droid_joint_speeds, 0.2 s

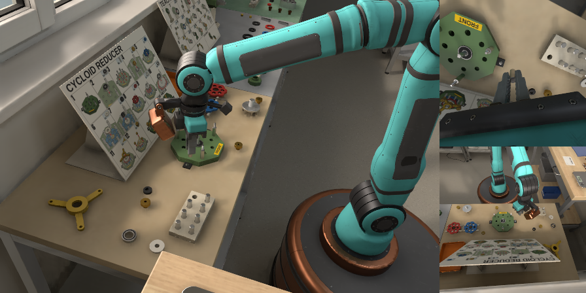R joints -13 3 110 1 67 -17, 644 142 834, -1 1 -100, -50 86 1, 11. Camera 461 851 1465, 11 -76 -64, -97 -23 10

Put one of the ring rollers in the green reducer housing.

[0.35, 0.09, -0.13, 0.00, 0.04, -0.35, 1.00]
